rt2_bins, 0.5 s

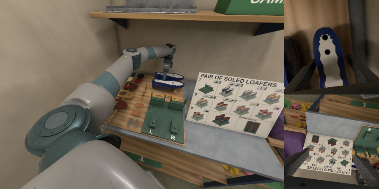R 414 -219 387, 48 26 -84, -47 88 0, 128. L 784 406 41, 0 0 -100, 89 45 0, 92. Base. Camera 116 56 542, 53 49 -69, 68 -73 0

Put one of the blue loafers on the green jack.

0 128 128 128 128 128 128 0 128 128 127 128 128 128 151 128 128 128
